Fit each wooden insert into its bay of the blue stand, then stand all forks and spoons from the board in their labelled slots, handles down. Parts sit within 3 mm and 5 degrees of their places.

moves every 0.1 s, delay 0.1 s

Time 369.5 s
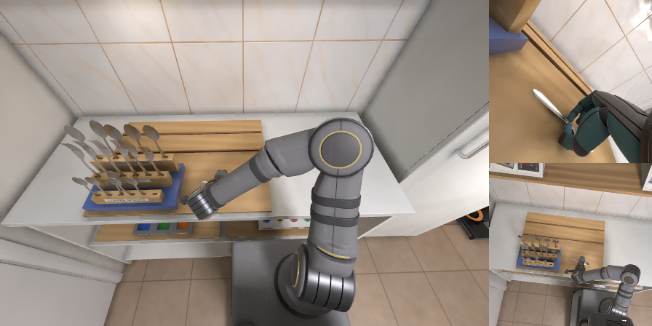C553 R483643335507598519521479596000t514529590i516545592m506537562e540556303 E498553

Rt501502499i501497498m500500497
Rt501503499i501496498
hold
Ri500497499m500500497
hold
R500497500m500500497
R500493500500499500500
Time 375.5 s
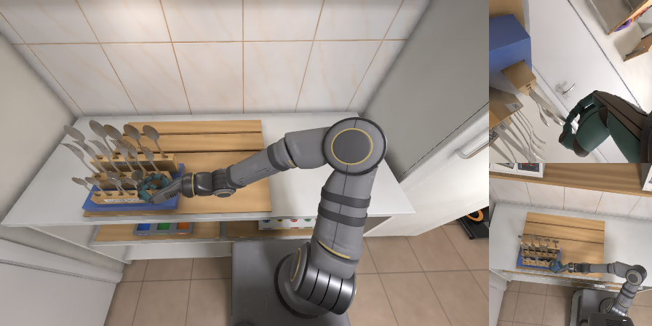C553 R434606317415491552447503415000t515530590i516544592m506538555e548557305 E498553

R499501500497523501500
R499501500498524501500
R499501501497524501500
R499501501497525501500e474495492
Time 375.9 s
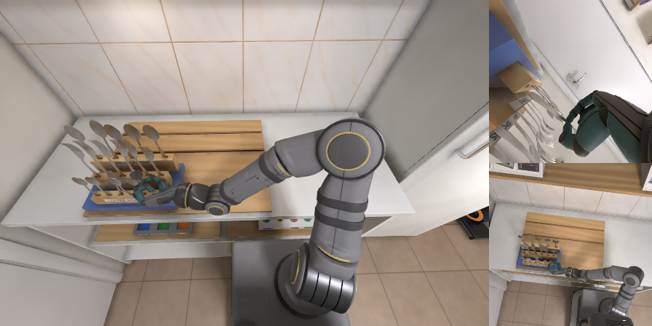C553 R433606317430491571429499430000t515530590i516544592m506538555e543554301 E498553

R499501501497524502500
R499501501497524502500
R498501501497524501500
R498501501497524501500
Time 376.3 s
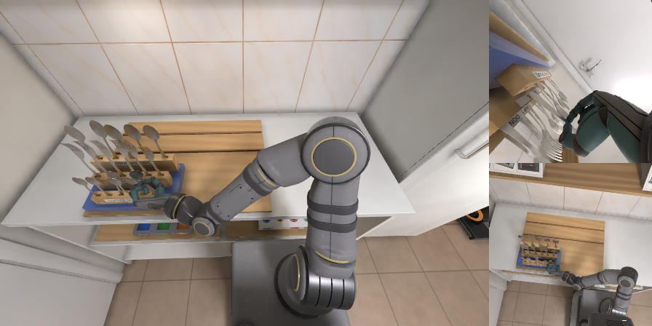C553 R433606318450492586414496450000t515530590i516544592m506538555e535553299 E498553

R498501501497524501500
R499501501497523501500
R500504501498517501500
R500506500
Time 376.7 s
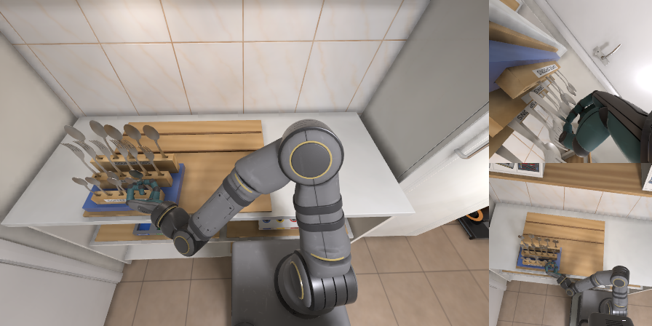C553 R433607318473494596404493473000t515530590i516544592m506538555e526555299 E498553

R501507501499505500500
R501507501
R501505502
R501503501499500500500e500504505
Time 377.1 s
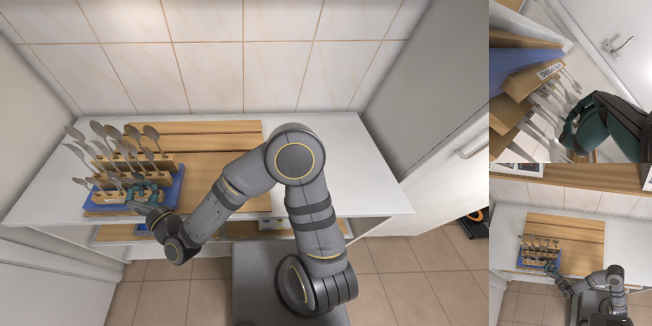C553 R433609319482496598402493482000t515530590i516544592m506538555e521557301 E498553

hold
hold
hold
hold
